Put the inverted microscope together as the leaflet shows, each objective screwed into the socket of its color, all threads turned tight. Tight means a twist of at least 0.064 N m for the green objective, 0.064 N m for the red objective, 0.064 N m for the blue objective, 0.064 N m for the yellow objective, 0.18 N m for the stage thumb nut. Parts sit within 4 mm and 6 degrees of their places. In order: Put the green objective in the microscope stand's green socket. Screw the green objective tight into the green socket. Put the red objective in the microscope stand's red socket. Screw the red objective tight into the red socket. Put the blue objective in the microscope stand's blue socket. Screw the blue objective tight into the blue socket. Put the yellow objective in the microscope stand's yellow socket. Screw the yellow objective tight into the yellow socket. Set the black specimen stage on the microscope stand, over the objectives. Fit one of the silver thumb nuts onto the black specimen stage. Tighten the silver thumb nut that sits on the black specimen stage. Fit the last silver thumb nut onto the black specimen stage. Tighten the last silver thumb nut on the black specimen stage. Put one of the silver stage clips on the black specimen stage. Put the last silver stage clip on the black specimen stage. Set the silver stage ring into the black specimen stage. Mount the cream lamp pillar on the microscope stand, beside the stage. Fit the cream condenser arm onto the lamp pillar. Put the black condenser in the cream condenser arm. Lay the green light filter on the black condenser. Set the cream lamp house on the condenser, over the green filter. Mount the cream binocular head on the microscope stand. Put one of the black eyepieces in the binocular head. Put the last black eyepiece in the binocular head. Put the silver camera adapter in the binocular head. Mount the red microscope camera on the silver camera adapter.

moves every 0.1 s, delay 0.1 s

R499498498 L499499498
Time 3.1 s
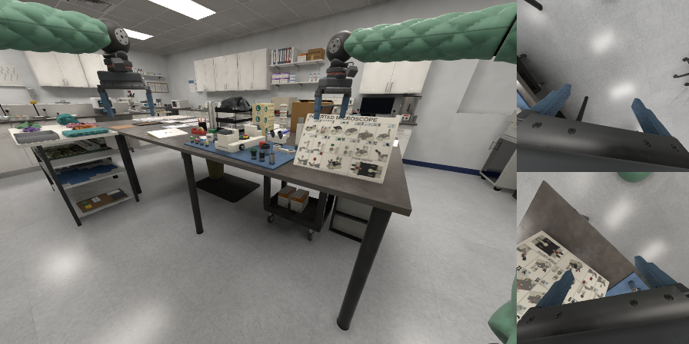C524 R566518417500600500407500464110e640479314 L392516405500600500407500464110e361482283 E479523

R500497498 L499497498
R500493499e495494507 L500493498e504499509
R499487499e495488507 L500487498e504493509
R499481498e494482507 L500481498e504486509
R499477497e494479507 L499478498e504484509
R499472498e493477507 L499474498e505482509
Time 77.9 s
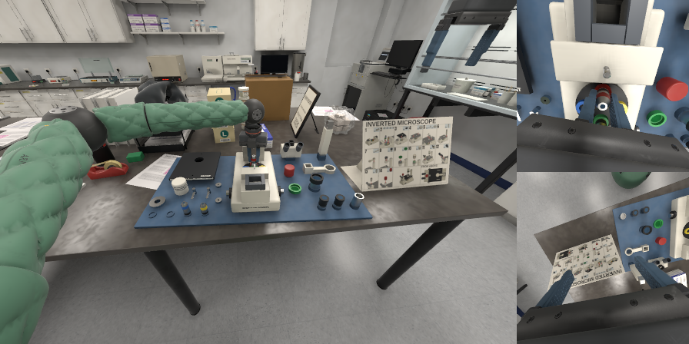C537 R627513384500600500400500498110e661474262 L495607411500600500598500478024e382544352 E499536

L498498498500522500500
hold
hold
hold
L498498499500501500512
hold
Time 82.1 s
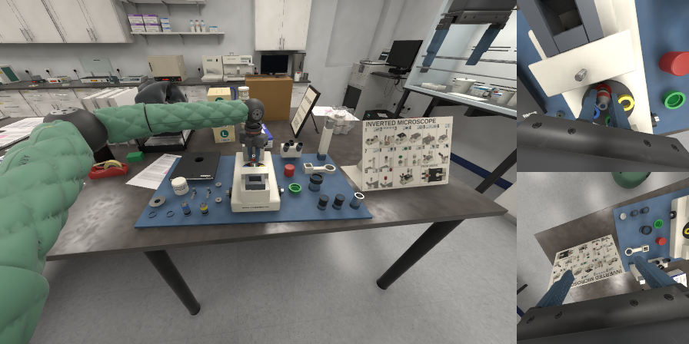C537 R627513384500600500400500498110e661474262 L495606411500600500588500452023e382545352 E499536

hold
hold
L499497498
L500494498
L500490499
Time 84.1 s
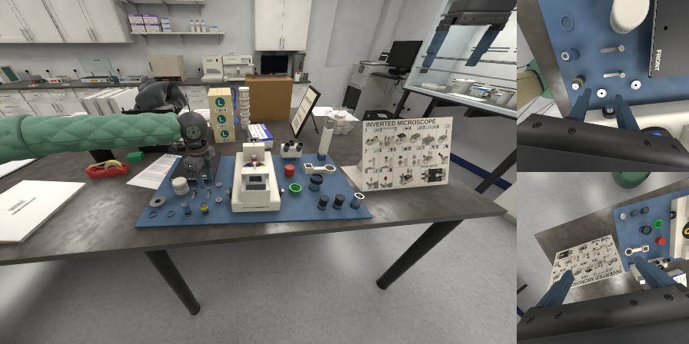C537 R627513384500600500400500498110e662474262 L446606368500600501512499599042e332541313 E499536

L463509466499458500500
L472507475499468500500
L482505483499479500500
L491502491499489500500
hold
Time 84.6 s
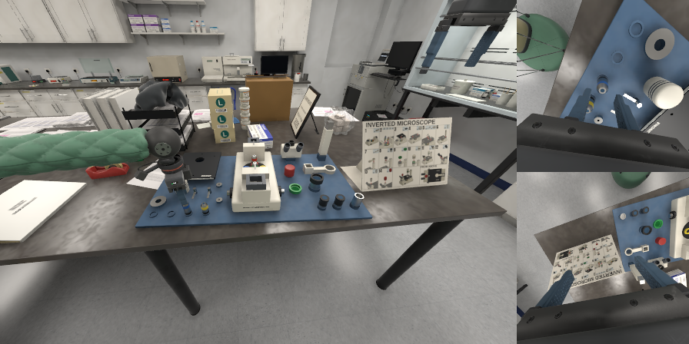C537 R627513385500600500400500498110e662474263 L434610357500600500462500593042e322544300 E499536

L499498499
L499498499500500500500
L499499499
L500502499
L500505499
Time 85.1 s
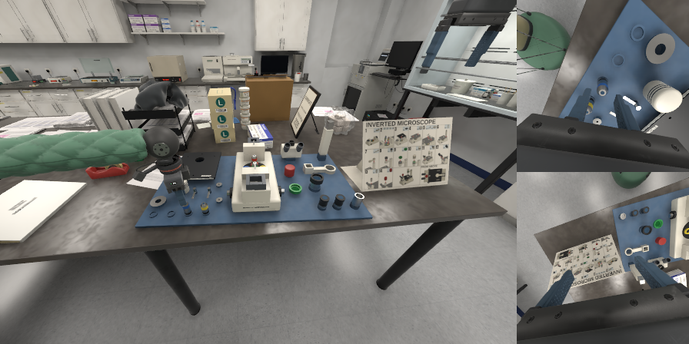C537 R627513385500600500400500498110e662474263 L434610357500600500461500592042e322545299 E499536

L500510499
L499515499
L499518499
L500517499e502505505
L500513498
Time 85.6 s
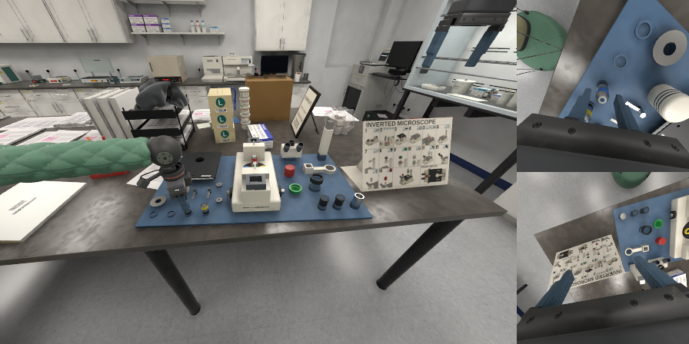C537 R627513385500600500400500498110e662474263 L434618357500600500461500592042e322548299 E499536

L500508499500500500460
L499503499500500500460
L499500499500500500460
L499499498501500500460
hold
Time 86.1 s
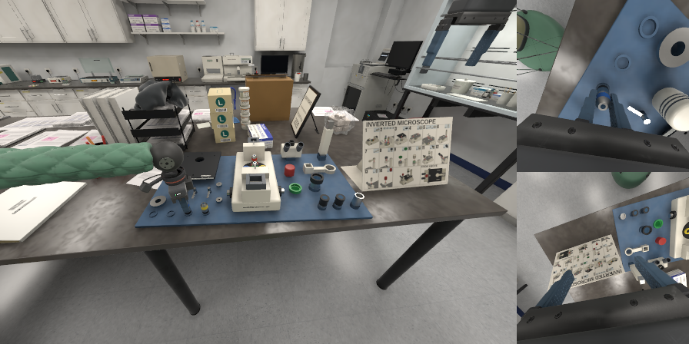C537 R627513385500600500400500498110e662474263 L434621357500600500461500592023e322548300 E499536

L500498499500500500500
hold
L500495499
L500490500500499500500
L504483503500493500500
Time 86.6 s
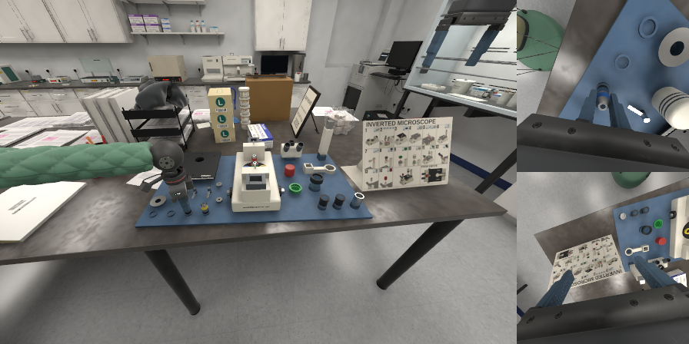C537 R627513385500600500400500498110e662474263 L434620356500600500461500592023e322548300 E499536

L510477508500486500500
L519474516500474500500e518488526
L526476523500464500500e525485534
L534479529500454500500e532485541
L537484532500450500500e536490543
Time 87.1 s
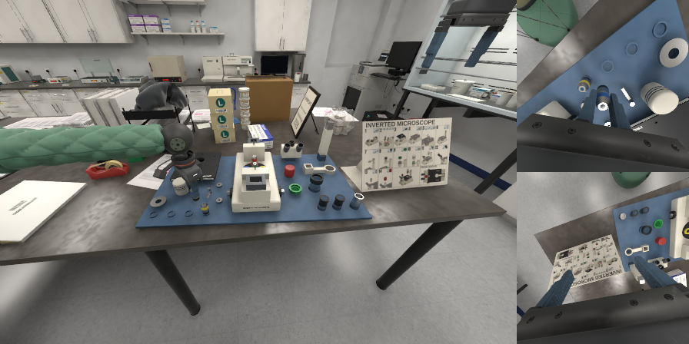C537 R627513385500600500400500498110e662474263 L443609365500600500425500566023e329543309 E499536

L539486533500447500500e539490543
L538488533501446500500e540489540
L538489532501447500500e540490537
L538488533501446499500e543491536
L538489533501446499500e542492533
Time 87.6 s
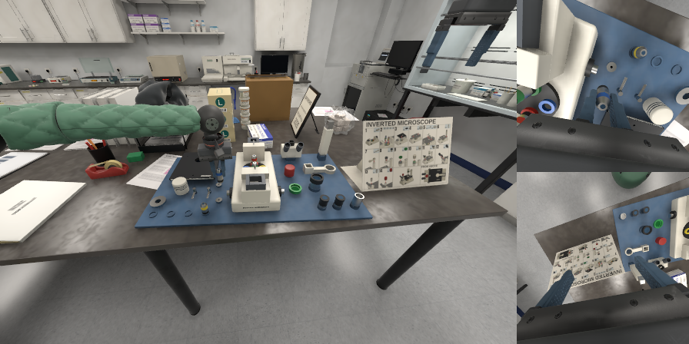C537 R627513384500600500400500498110e662474262 L464603383499600499403499475023e348536328 E499536

L537490533501447500500e543492531
L534492531501451500500e543492528
L531494527501456500500
L523495520501466500500
L514497513501477499500
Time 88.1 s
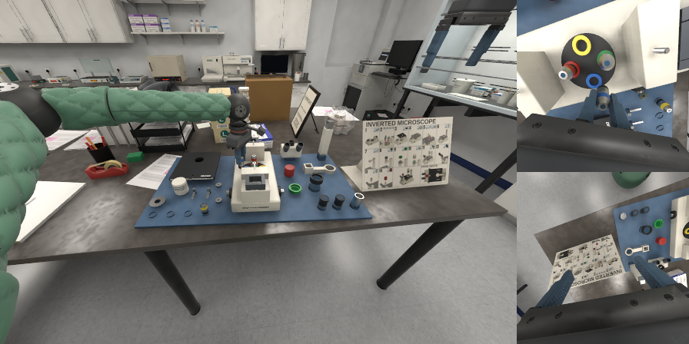C537 R627513384500600500400500498110e661474262 L483599399499600500460499408023e368530343 E499536

L506498506501488499500
hold
hold
hold
hold
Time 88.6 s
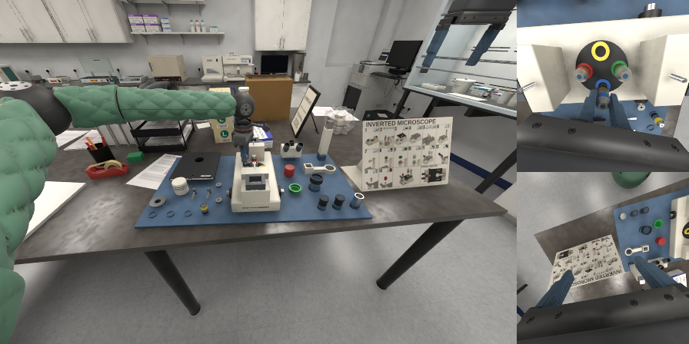C537 R627513384500600500400500498110e661474262 L486599402500600500475500403023e373530345 E499536

hold
hold
L499499499
hold
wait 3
L499500499
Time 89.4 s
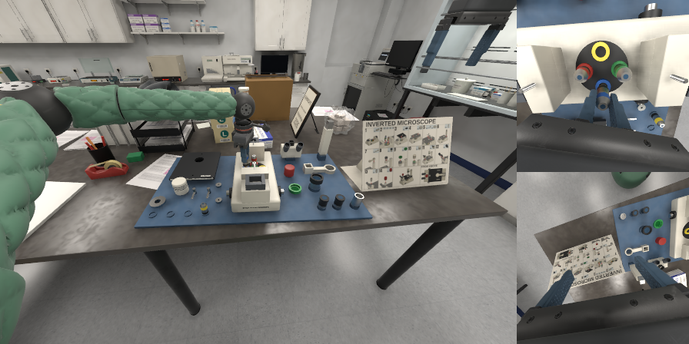C537 R627513384500600500400500498110e661474262 L486599402500600500475500403023e373530345 E499536

L499502498499500500500
L500503498
L500504499
L499505499
L499505498
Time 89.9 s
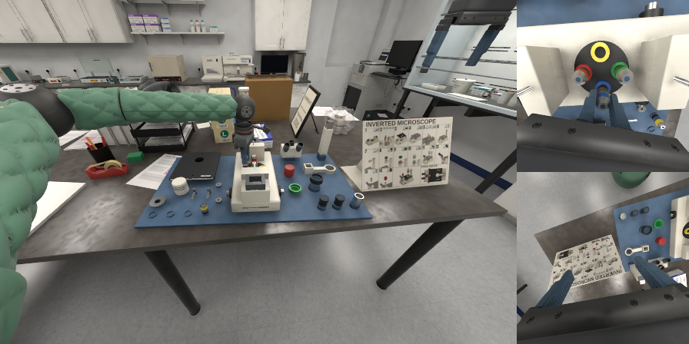C537 R627513384500600500400500498110e661474262 L486602402500600499475499403023e373531346 E499536

L499503498500504500500
L499500499500523500500e505506504
L499500499500544500500e504509504
L499500499500555499500e504510504
L499500499500556499500
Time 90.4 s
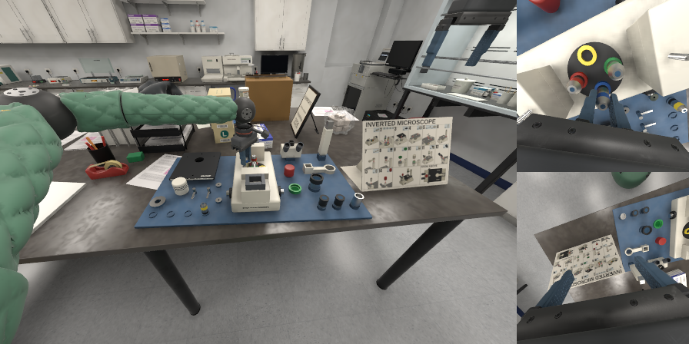C537 R627513384500600500400500498110e661474262 L486602402500600499437499422023e373533346 E499536

L499500499500558499500e504510504
L499500499500557499500
L499500499500557499500
L499500499500557499500e504511504
L500500499500558499500
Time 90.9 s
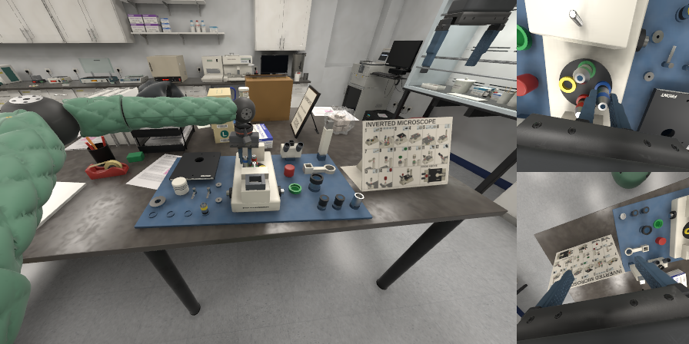C537 R627513384500600500400500498110e661474262 L486602402500600500401500515023e373536346 E499536

L500500499500557499500
L500500499500556499500e505509504
L500500499500556499500
L500500499500558499500
L500500499499557499500e505510504
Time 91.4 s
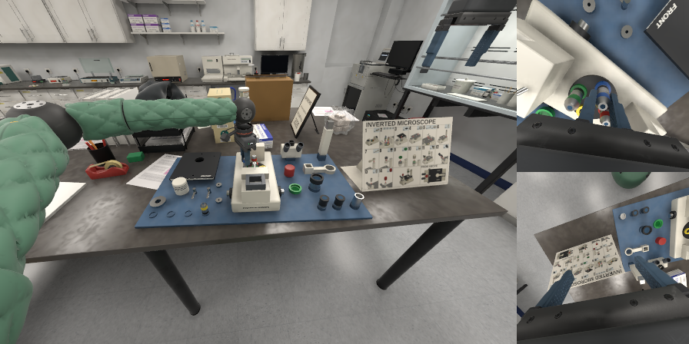C537 R627513384500600500400500498110e662474262 L486602402500600500464500593023e372539347 E499536

L500500499499557499500
L500500499500558499500e504507503
L500500498500556499500
L500500498500556499500
L500500498499557499500e504508503
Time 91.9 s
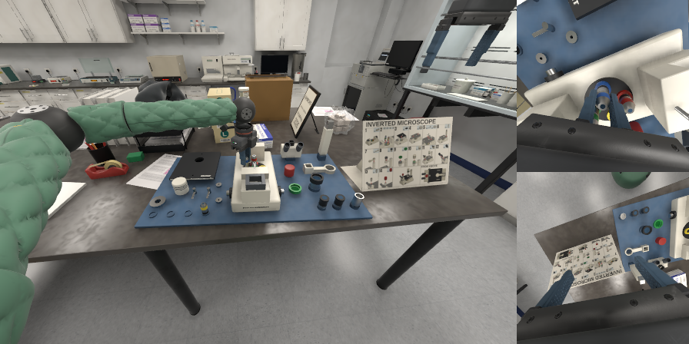C537 R627513384500600500400500498110e661474262 L486602402500600500562500578023e372542347 E499536

L500500498499557499500
L500500498499558499500
L500500498499557499500e504508503
L500500498500556499500
L500500498500553499500
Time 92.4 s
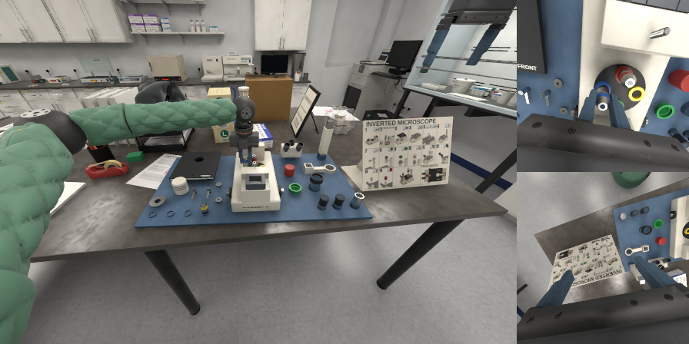C537 R627513384500600500400500498110e661474262 L486602402500600500599500485023e372544347 E499536

L499500498499533500500
L499500498499513500500
Le505501503
hold
hold
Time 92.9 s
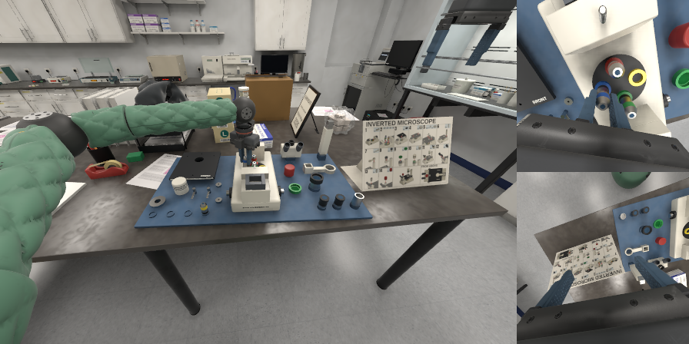C537 R627513384500600500400500498110e661474262 L486603402500600500585500448023e372546347 E499536

L499500498500500500512
hold
hold
hold
L499498499500496499500
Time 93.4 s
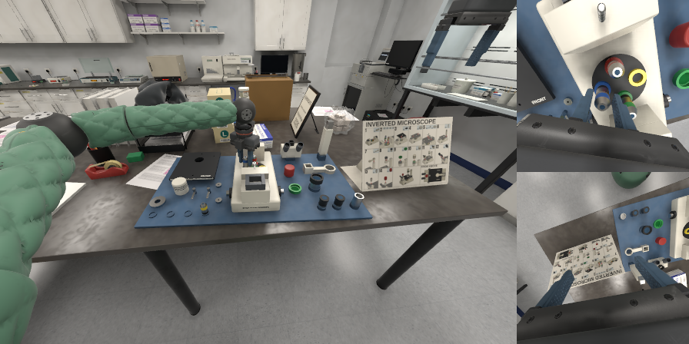C537 R627513384500600500400500498110e661474262 L486603402500600500585500448035e372546347 E499536

L499498499500477499500
L499498499500456500500e506498503
L499498499500446501500
L499498499500443500500
L499499499500443500500e505501503
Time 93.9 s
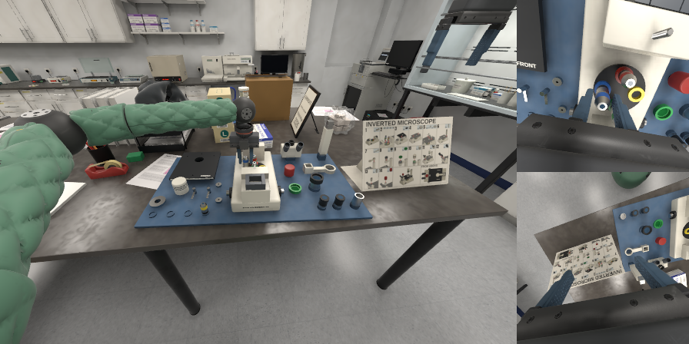C537 R627513384500600500400500498110e661474262 L486602402500600500600500509035e372544347 E499536

L499499499500444500500e506496503
L499498499500444500500
L499499498500444500500e506499503
L499499499500444500500
L499498499500443500500e506497503
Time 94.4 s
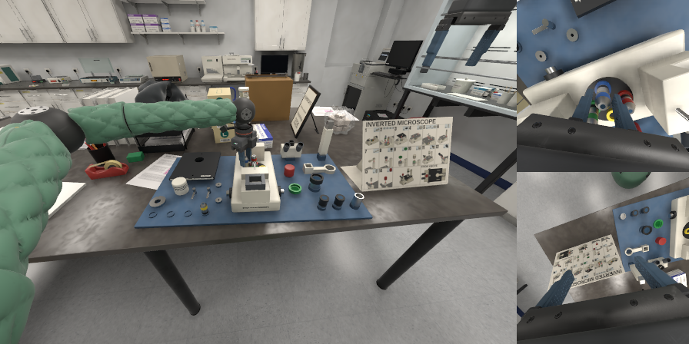C537 R627513384500600500400500498110e661474262 L486603402500600500533500595035e372542347 E499536

L499498499500444500500
L499498498500443500500e506498503
L499500498500443500500
L499499499500444500500e506498503
L499498499500445500500
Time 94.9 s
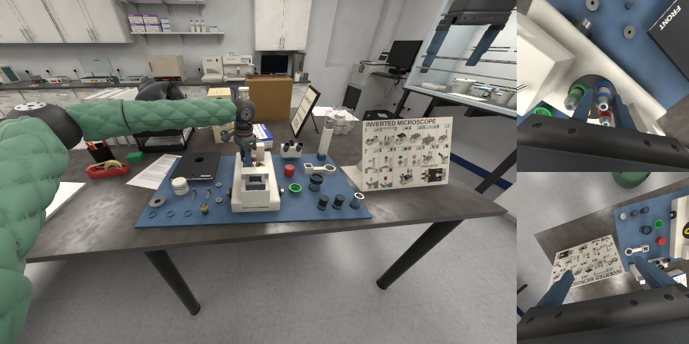C537 R627513384500600500400500498110e661474262 L486603402500600500434500575035e372540347 E499536

L499498499500444500500e507495503
L499498499500444500500
L499498499500444500500e507495503
L499499499500444500500
L499498499500445500500e506498503
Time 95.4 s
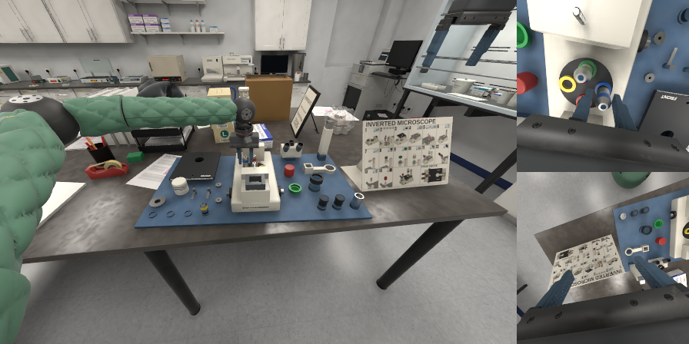C537 R627513384500600500400500498110e661474262 L486603402500600500402500481035e373536346 E499536

L499499498500444500500
L499498499500443500500e505496502
L499499499500443500500
L499498499500448500500e506494502
L499499498500467500500
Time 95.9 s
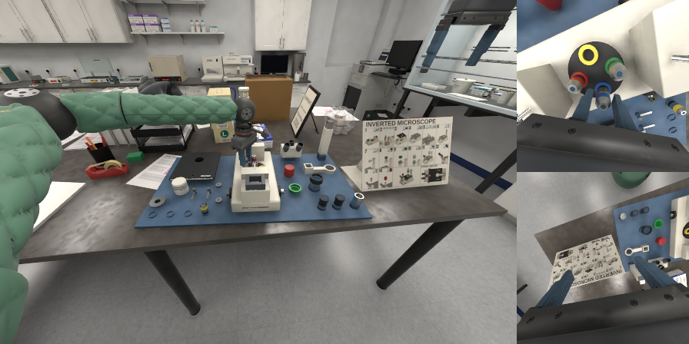C537 R627513384500600500400500498110e661474262 L486603402500600499457499410035e373533346 E499536

L499498499500488500500
L499499499500498500500
L499499499500500500465
hold
hold
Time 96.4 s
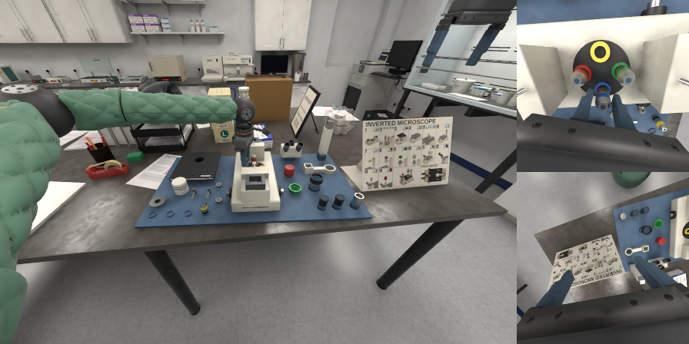C537 R627513384500600500400500498110e661474262 L486603402500600499475499403023e374531346 E499536

hold
L499498499500504500500
L499498499500524500500
L499498499500544499500e503511504
L499498499500555499500
